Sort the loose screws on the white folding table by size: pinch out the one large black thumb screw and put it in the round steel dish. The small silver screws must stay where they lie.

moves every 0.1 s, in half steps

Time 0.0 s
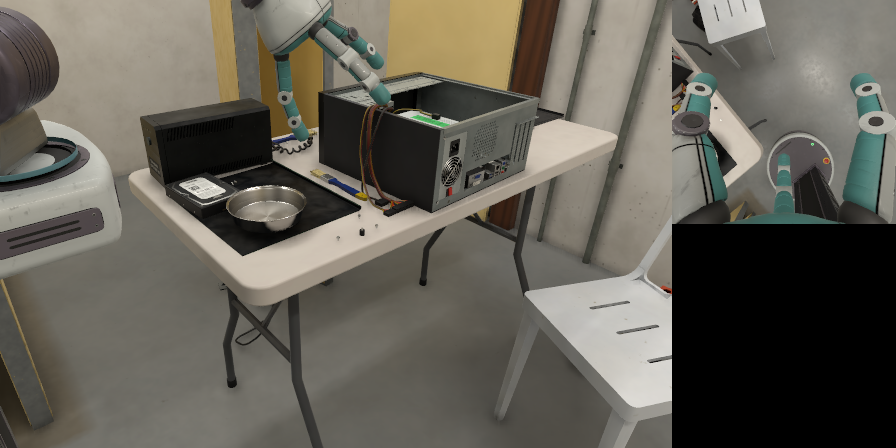C529 R505533383561579503458536417119t500431623i559534623m441534623e425452378

Rt500501500i499500500m501500500
R503504508500498500500t500512500i490494500m510494500
R503510523500492502500
R506520545499486506500t500511499i491495499m509495499
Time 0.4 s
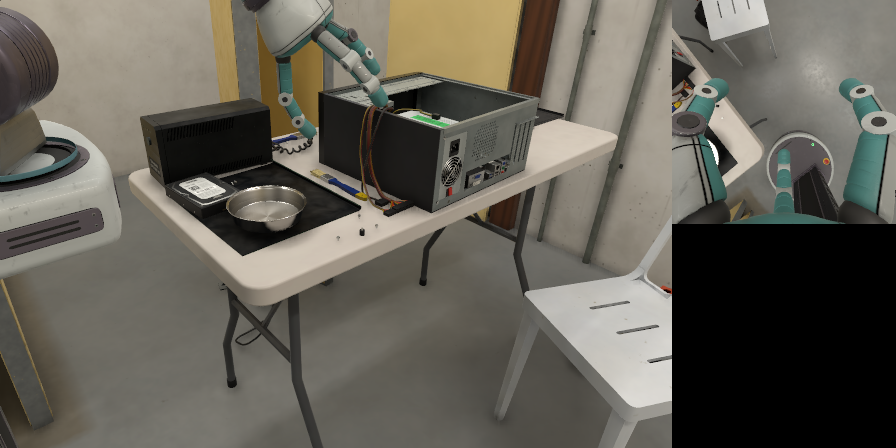C529 R505534386560580506461535415103t500442624i550529624m450529624e427452378

R510530568499478512500t500507499i491495499m509495499
R510538582498476518500t500506500i490494500m510494500
R509542588497476522500t500505500i490494500m510494500
R509546590495474522500t500505500i489494500m511494500
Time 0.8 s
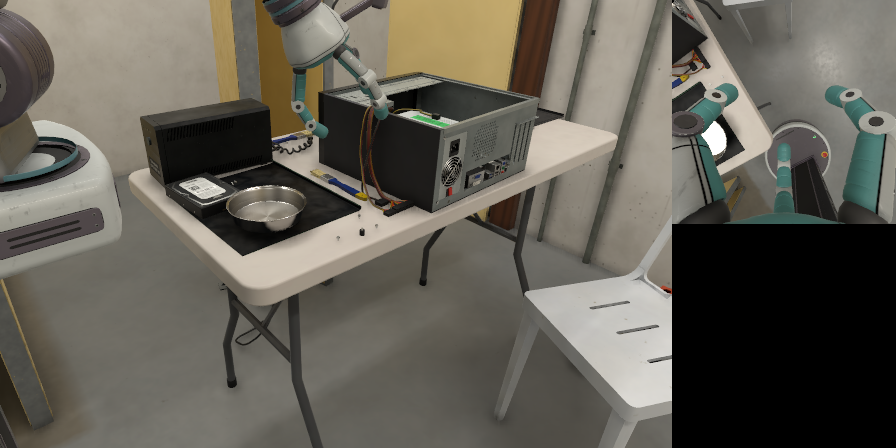C529 R507543403547587513472528408081t500449623i540523623m460523623e437454383

R507550592494474519500t500506500i490494500m510494500
R505554589496476514500t500508500i490494500m510494500
R503558589499478506500t500509500i490494500m510494500
R504562585502480500500t500509500i490494500m510494500
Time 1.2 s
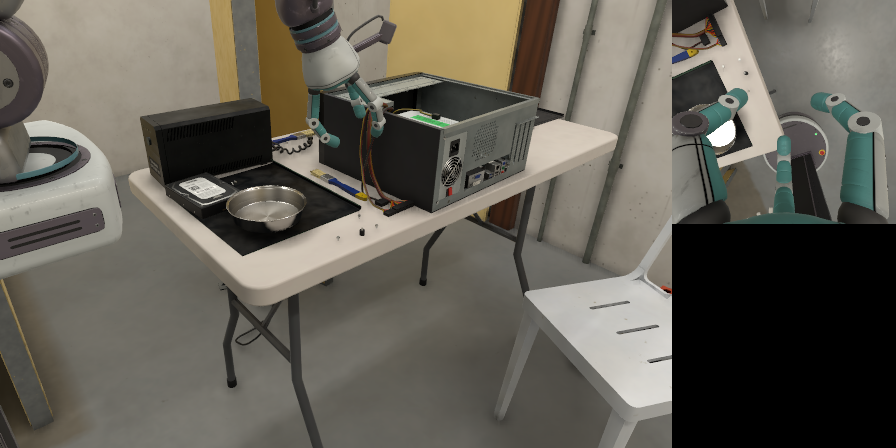C529 R508555421537591517486523404058t500459623i528516623m472516623e449461392

R502566581502482498500t500511500i490494500m510494500
R503570577502482496500t500512500i495497500m505497500
R505574573502484496500t500512500i496497500m504498500
R506578567502486500500t500506500i499499500
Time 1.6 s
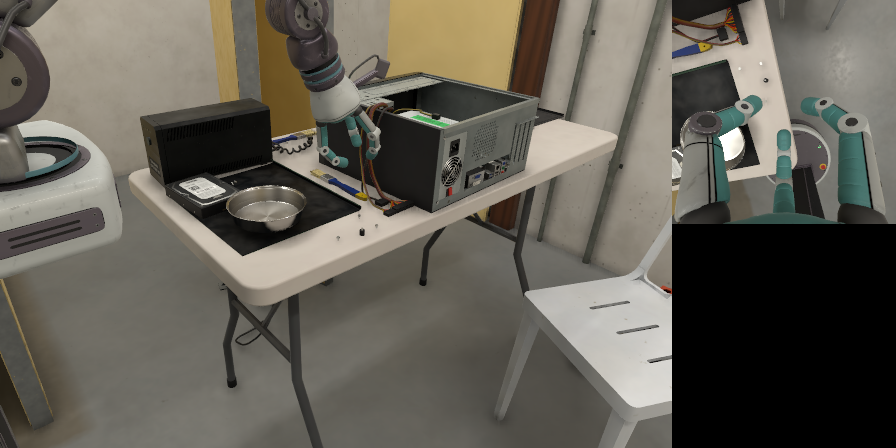C529 R509571437535591522498524403038t500472623i521512623m479512623e458471404

R507580561500488504500t500503499i493496498m507496498
R509580554495492507500t500504500i499499500m501499500
R511580544492494513500t500503500i496498499m503498499
R510576533490494515500t500506499i494497498m506497498
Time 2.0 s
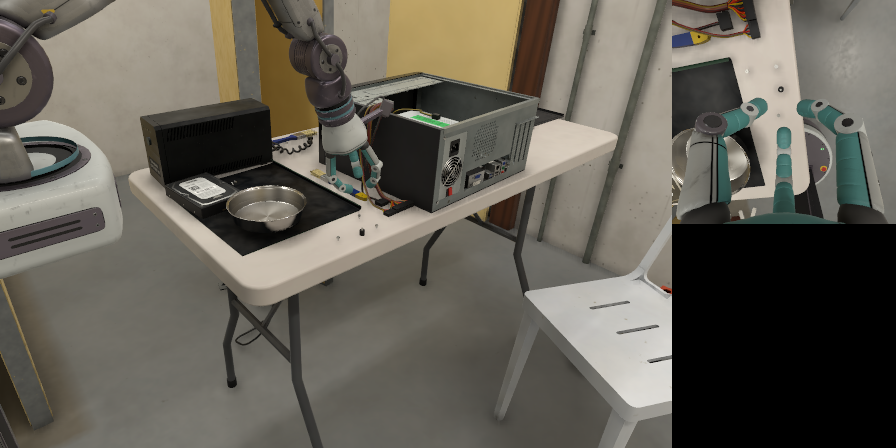C529 R511588448527594519502519402030t500476623i517510623m482510622e466487414

R511570524490496513500t500501500i499500500m501500500
R510554515493498511500t500501500i503502501m497502501
R507538509495500507500
R504522502
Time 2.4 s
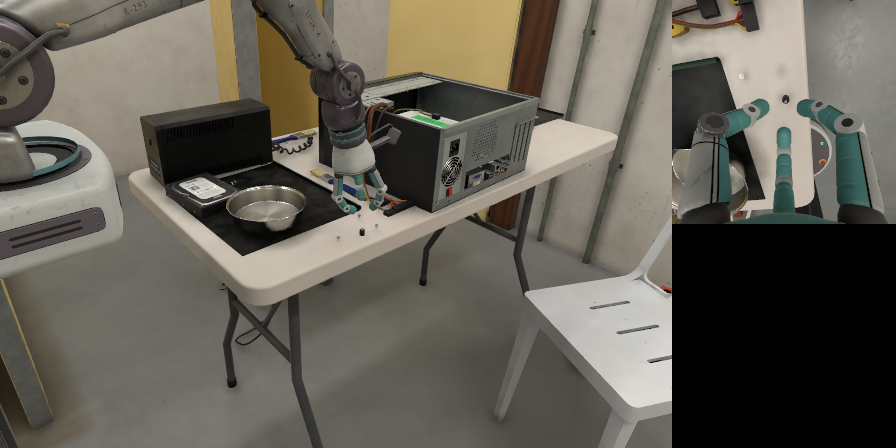C529 R512599451519597514503514401030t500478623i518511623m481511623e471500419

hold
R500500498500500500500
hold
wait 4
R500496496
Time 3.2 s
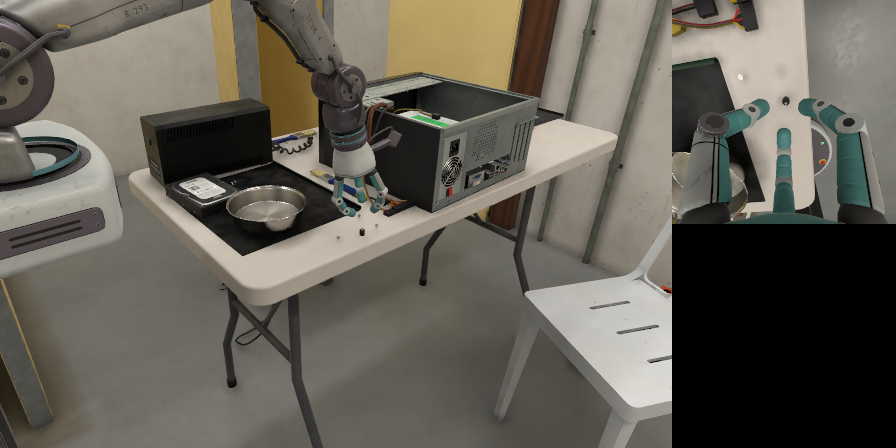C529 R513600451519597514503514401031t500478623i519511623m481511623e471502419

hold
hold
Ri499500500m501500500
R500502498498500504500t500501500i497498499m503499499
R500506498495500507500t500505498i493496497m507496497
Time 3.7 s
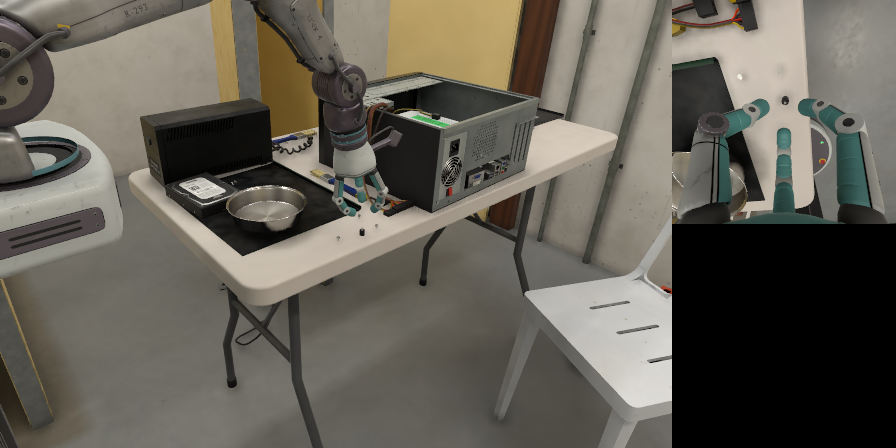C529 R513600451518597513502513401030t500478623i519511623m481511623e471502419

R500514496493500511500t500501500i499499500m501499500
R502520496490500515500t500503499i496498499m504497499
R502526498488500519500t500498501i501501501m499501501
R500528498488500517500t500503500i496498499m504498499
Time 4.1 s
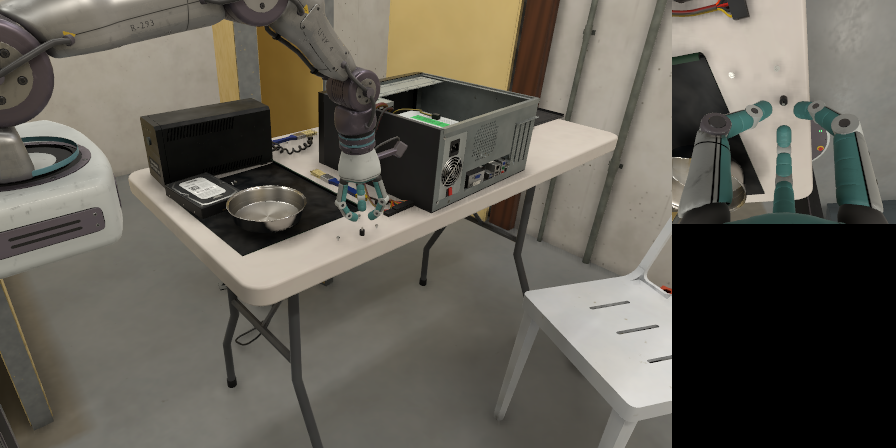C529 R513604450508600506501506400023t500481622i515509622m485509622e473511420

R500528498490500513500t500499501i500500501m500500501
R500530498493500511500t500503499i496497499m504497499
R500526498t500500501i500500501m500500501
R500520498i503501501m498501501
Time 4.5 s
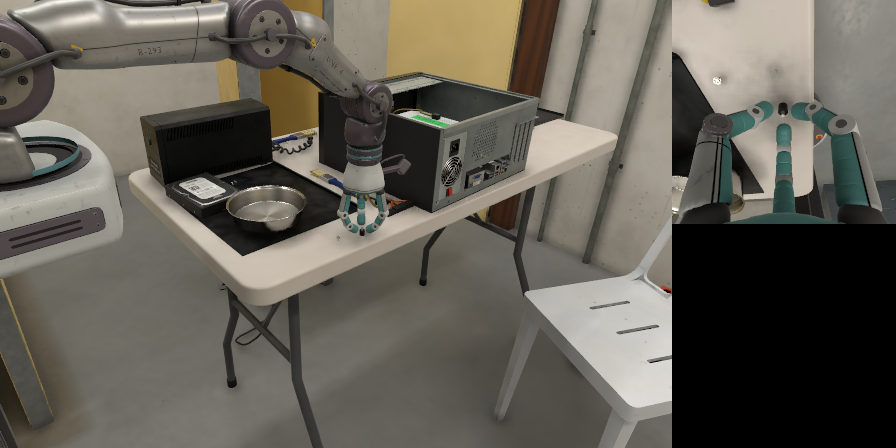C529 R513610450500600500501500400018t500482622i513507622m487507622e474523421

R498512498
hold
hold
hold
Rt500505500i496498500m504498500
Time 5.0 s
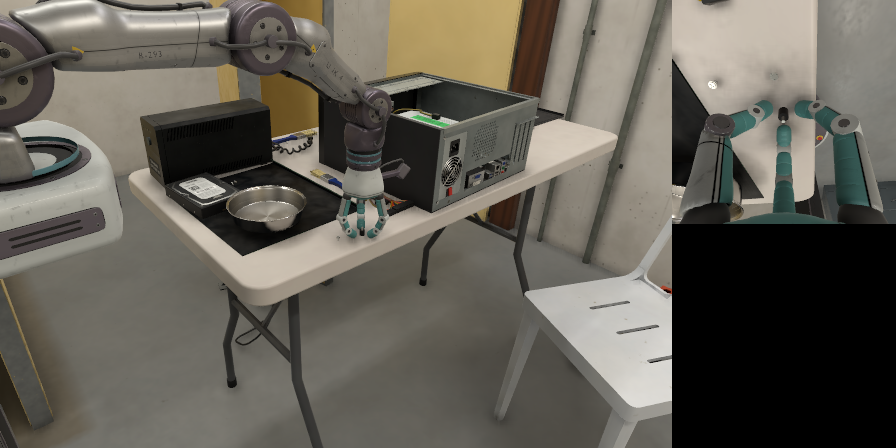C529 R513612450500600500501500400023t500481623i516509623m484509623e474524421

hold
R500498498t500506500m504498500
Rt500506500i496497500m504498500
Rt500505500i496498500m504498500
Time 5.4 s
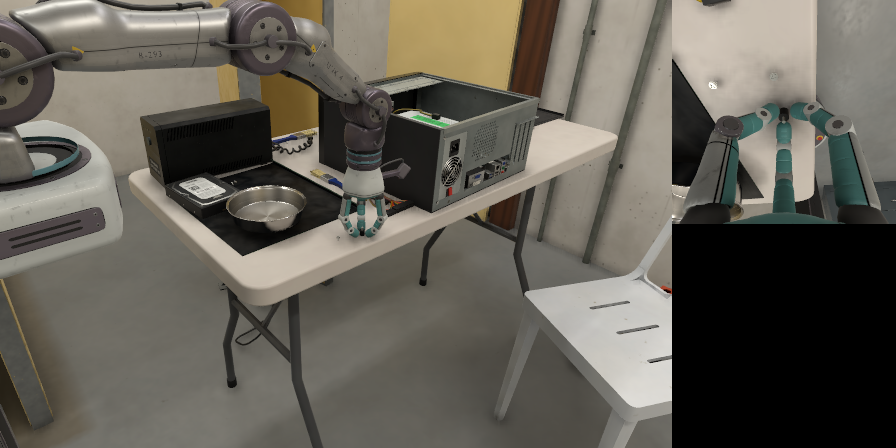C529 R513612450500600500501500400012t500489623i512507623m489506623e474524421

Rt500505500i496498500m504498500
Rt500506500i495497500m504497500
Rt500501499i499499499m501499499
Rt500504497i494497496m506497496
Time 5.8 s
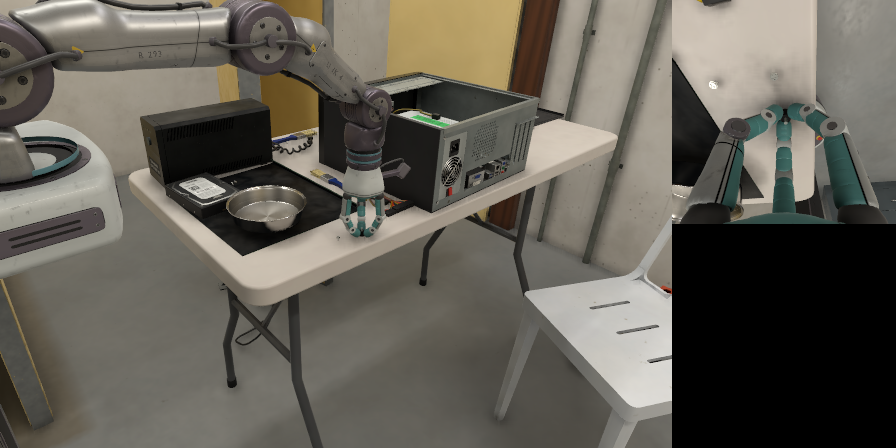C529 R513612450500600500501500400007t500491624i510506624m491505624e474524421

Rt500506496i492495495m508495495
R500494498
R500482498i493496496m507496496
R498472498502500498500
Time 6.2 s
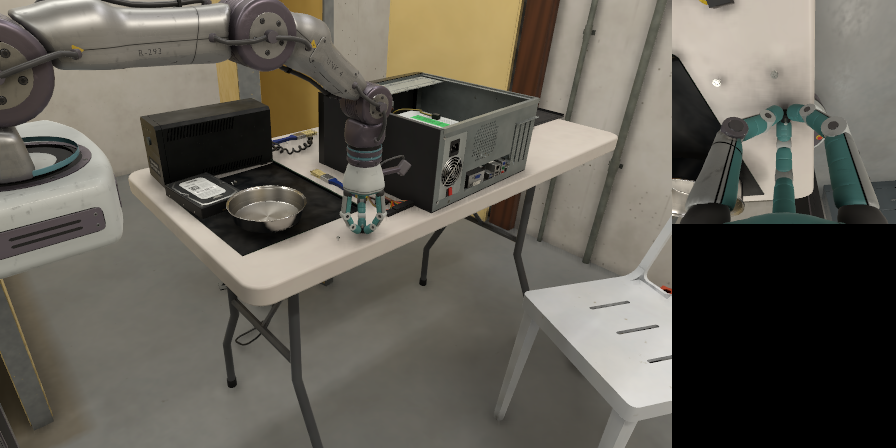C529 R513610451500600500501500400006t500492623i509505623m491505623e474522421

R496464498505500495500
R496460498507500491500
R494460497507500489500
R490462499510498487500
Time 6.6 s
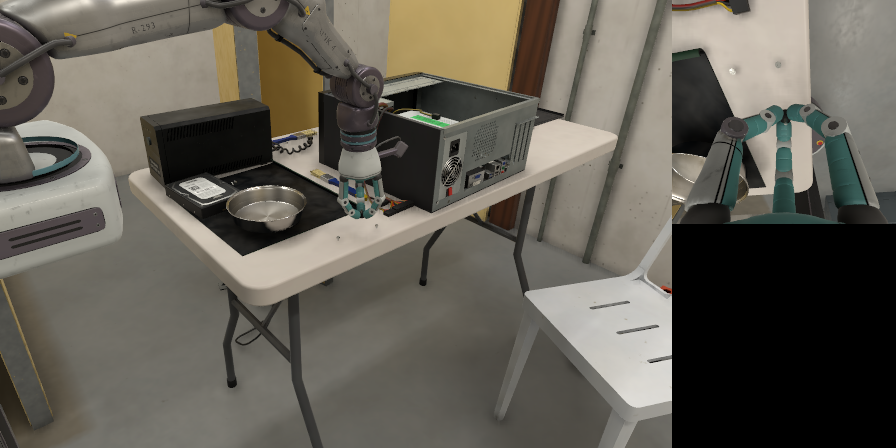C529 R512602451507600505501505400006t500492623i509505623m492505623e473510420

R486464500512498485500
R482468500512498485500
R480472500512496485500
R480478502510496487500
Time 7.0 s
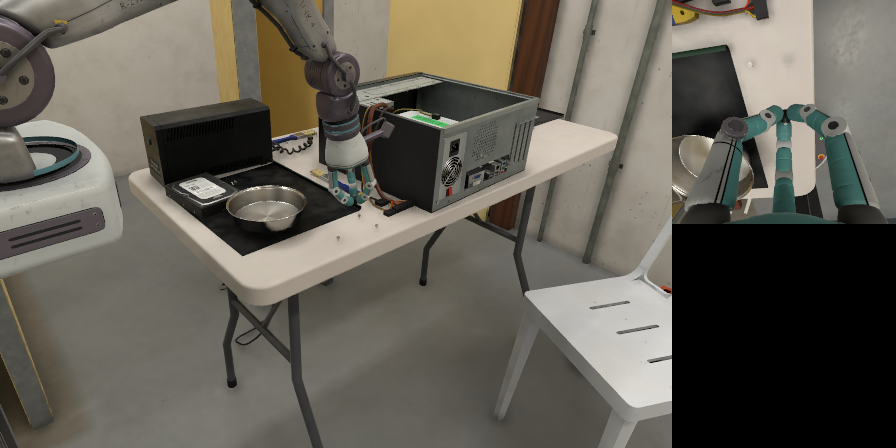C529 R509595451519597514505514401006t500492623i509505623m492505623e469498419

R484486502507496491500
R490492501
hold
R498498498
hold
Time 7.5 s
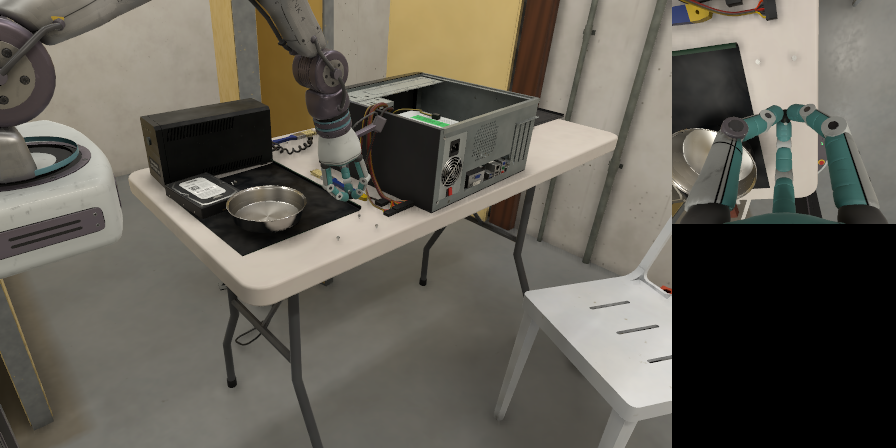C529 R507594452521596517507516401006t500492623i509505623m492505623e467494419

hold
R488496501502498498500
R475494503505496495500
R465490506507494491500
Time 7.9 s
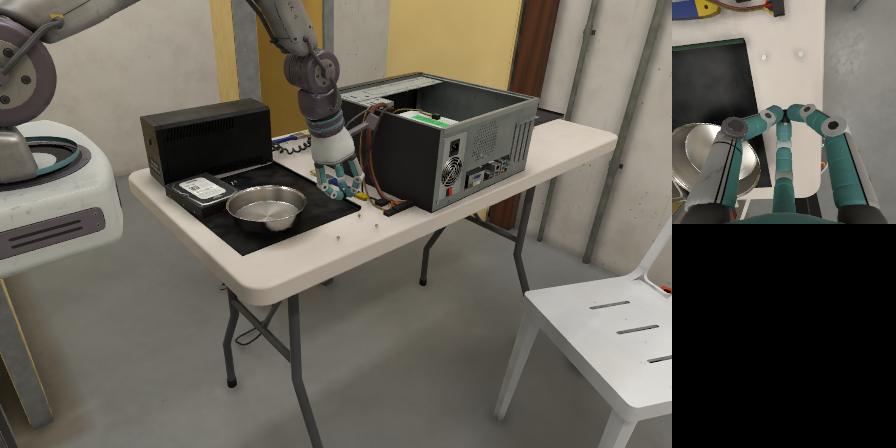C529 R503593453523595519509518402006t500492623i509505623m492505623e466492419

R459488509510490487500
R450490512512488487500
R442490513512488487500
R425492517504484497500
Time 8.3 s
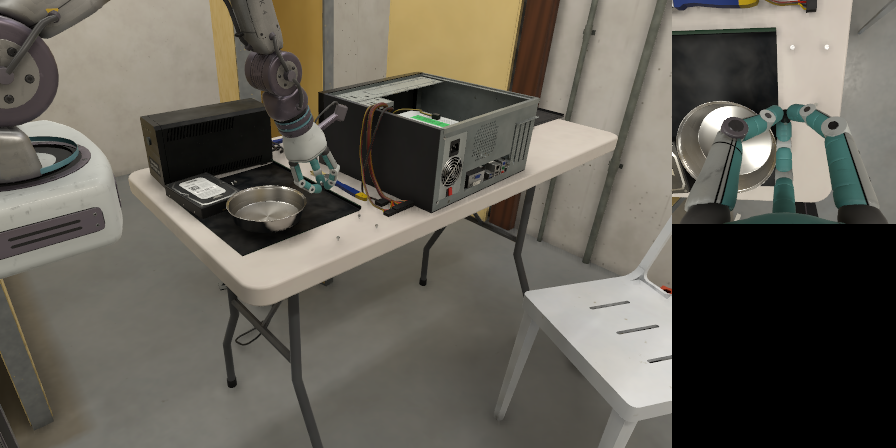C529 R492591456529591529520524405006t500492623i509505623m492505623e460487421

R413494521495480505500
R419498522486480512500
R433506520480482518500
R445516519475484521500
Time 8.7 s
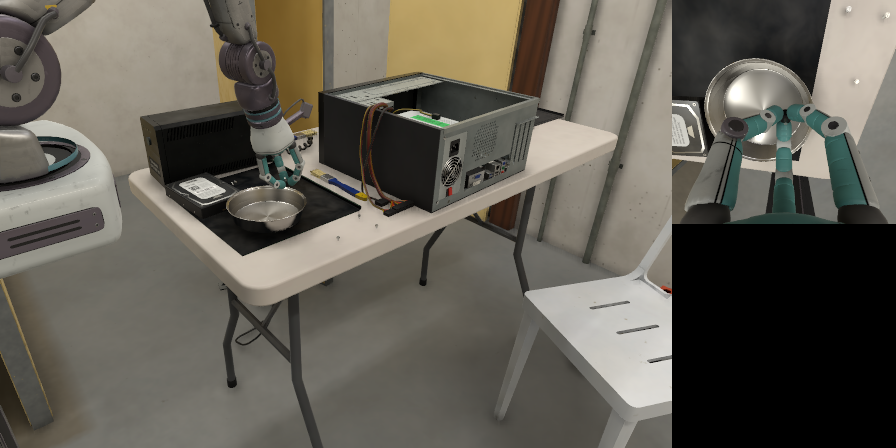C529 R476592460516596521531516406006t500492623i509505623m492505623e453485426

R454526516473488521500
R464542512473490521500
R473554507475492519500
R485552504482496512500
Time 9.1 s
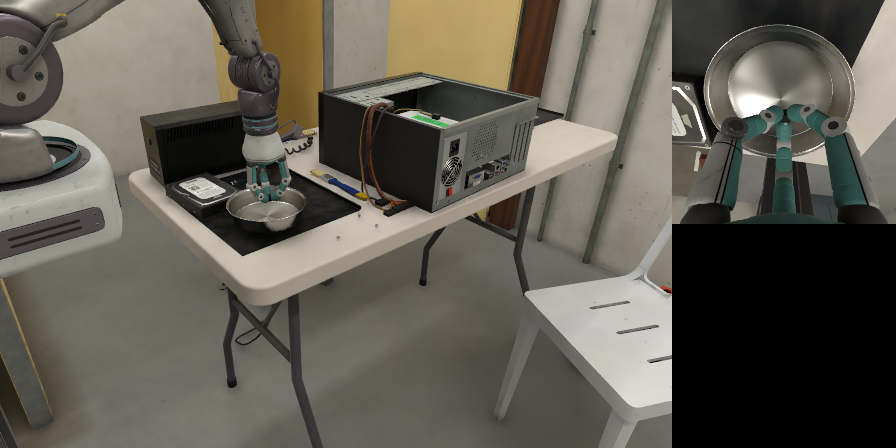C529 R469602462502600503536502407006t500492623i509505623m492505623e452494433

R494544501491498507500
R500532498496500503500
R500522496
R500510498
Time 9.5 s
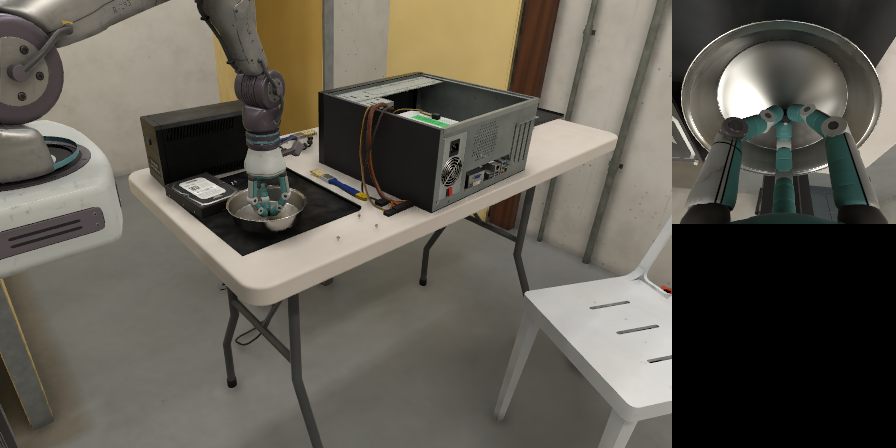C529 R469608462500600499536499407006t500492623i509505623m492505623e453502436

R500502498
hold
hold
Rt500503498i496498498m503498498
Rt500500499i499500500m501500500
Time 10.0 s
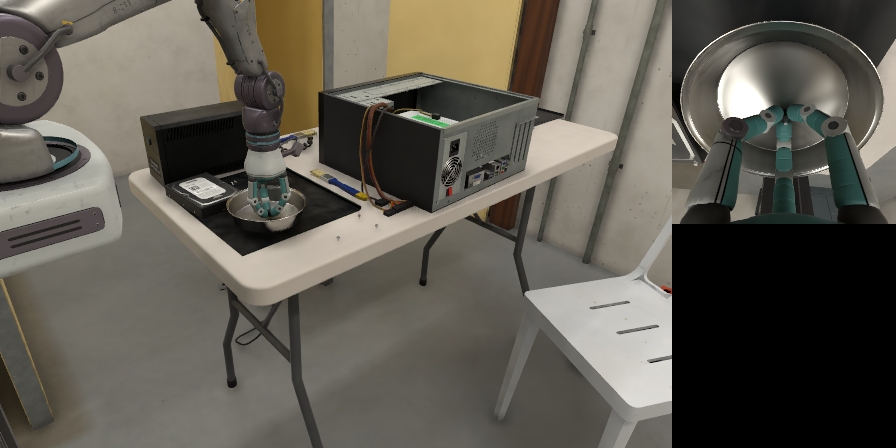C529 R469608462500600500536500407006t500492623i509505623m491505623e453502436

Rt500498500i502501500m498501500
Rt500496500i504502500m496502500
Rt500492500i506504500m494504500
Ri506503500
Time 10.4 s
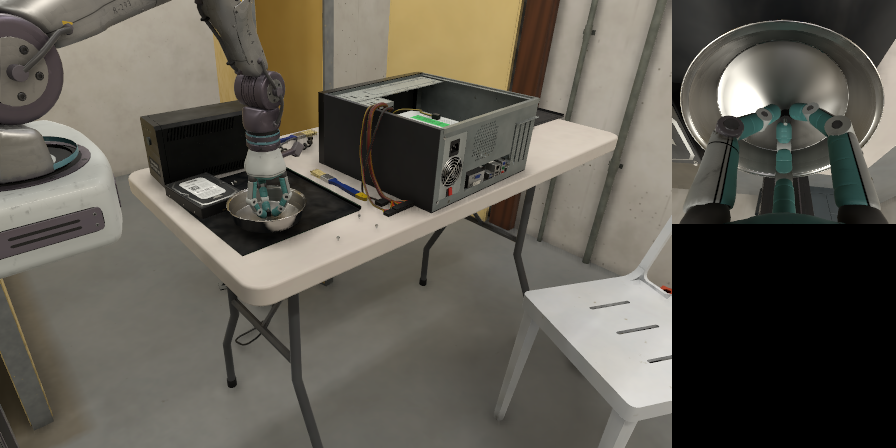C529 R469608462500600500536500407014t500488623i512507623m488507623e453502436

Rm497502500
hold
hold
hold
R500488498t500487500i511507500m489506500
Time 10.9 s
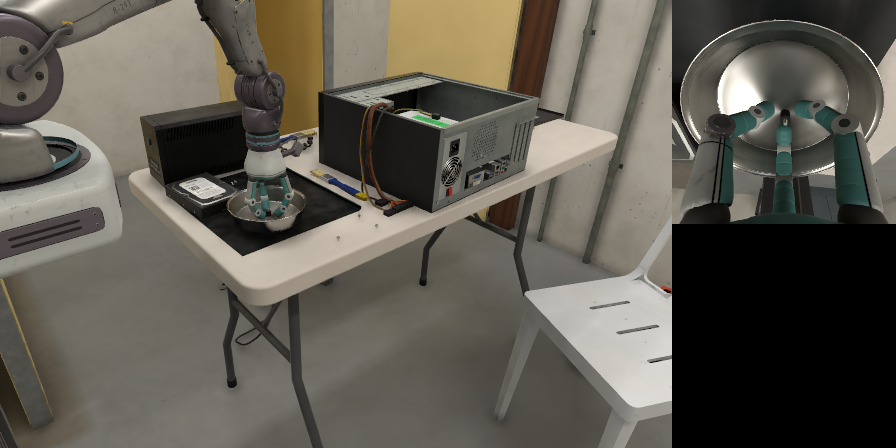C529 R469608462500600500536500407022t500483623i516509623m485509623e453502436

R500474498t500475500i522512500m478512500
R499456496504500497500t500475500m478513500
R497444494509500495500t500484500i514508500
R495438491515500490500
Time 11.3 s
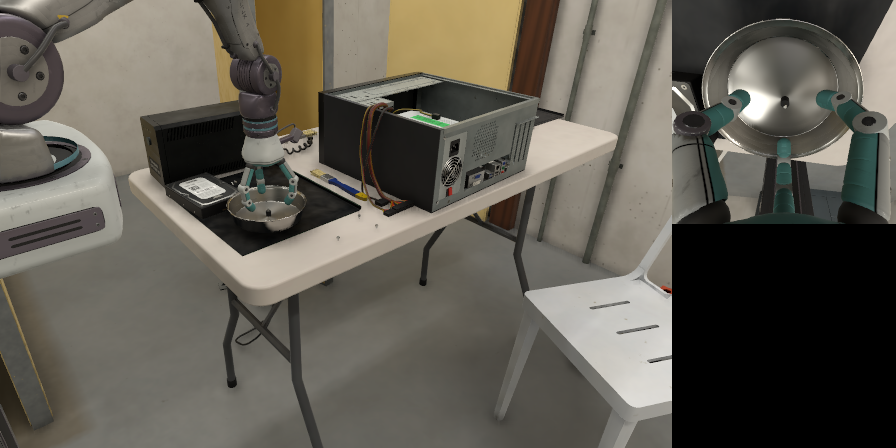C529 R468600462502600503536502407069t500458623i535520623m465520623e451494434

R493438489522500485500
R492440485526500483500
R492444483526500483500
R490442481524500483500
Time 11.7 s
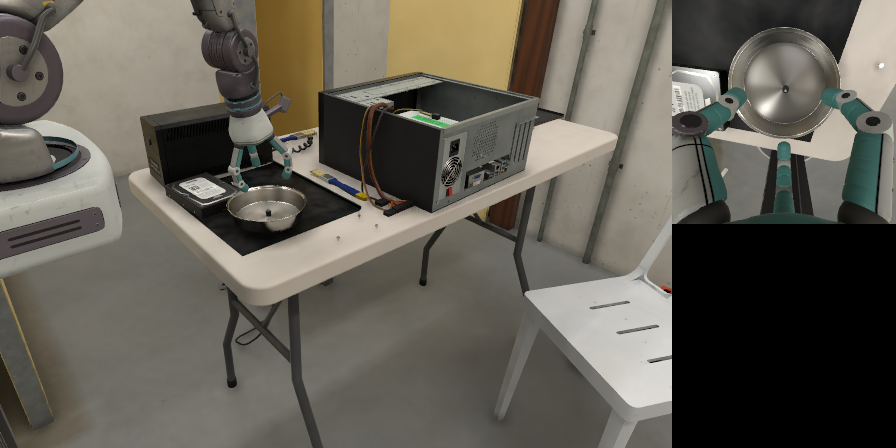C529 R467587460514597521537514408075t500456623i538522623m462522623e447480427

R489442478524500485500
R489450478515500490500
R490462483509500495500
R495480489
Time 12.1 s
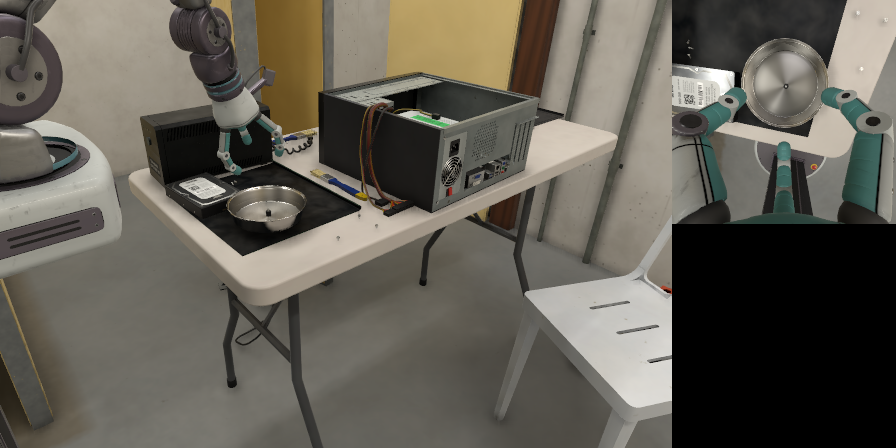C529 R465576456521592533539523411075t500456623i538522623m462522623e442470419

R499494494
hold
hold
hold
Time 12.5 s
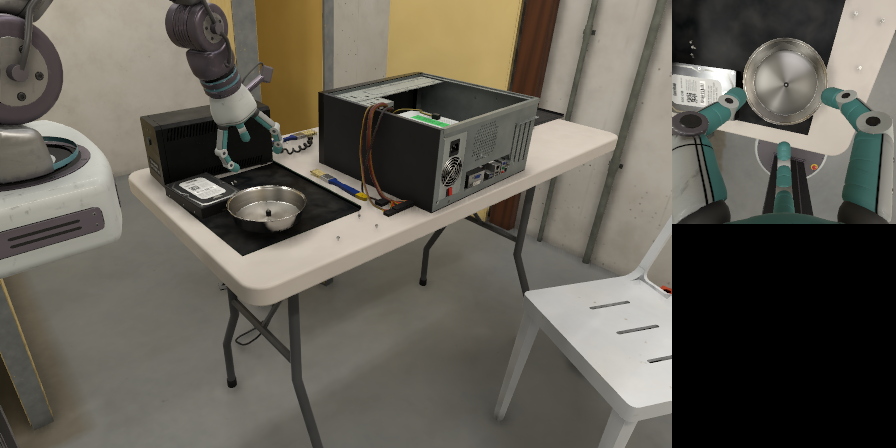C529 R464576456521592533539523411075t500456623i538522623m462522623e441470419

hold
R502500498
hold
hold
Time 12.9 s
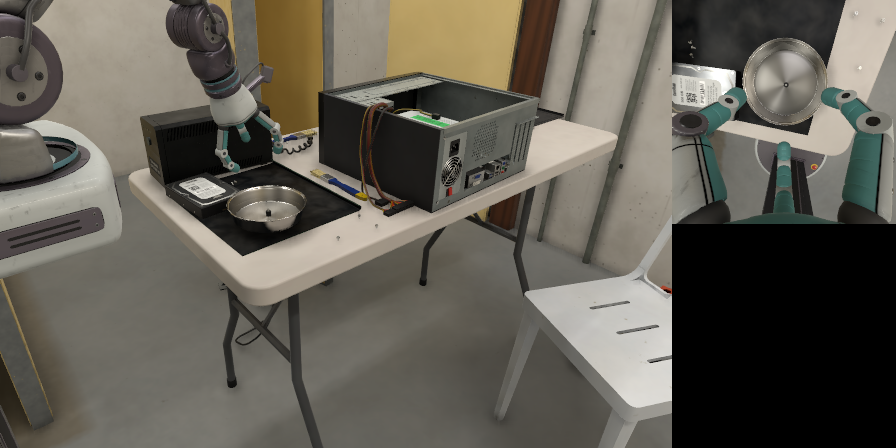C529 R464576456521592533539523411075t500456623i538522623m462522623e441470419

done
